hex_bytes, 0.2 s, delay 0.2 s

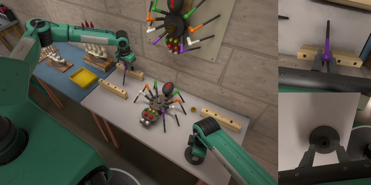R 186 757 282, 0 100 0, -34 0 -94, 48. L -126 697 781, 2 100 3, -82 0 57, 11. Base. Camera 801, -6 76 64, 100 8 0

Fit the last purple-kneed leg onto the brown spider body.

8008008008008008009068C46E76D780C7FE940FFF800800800
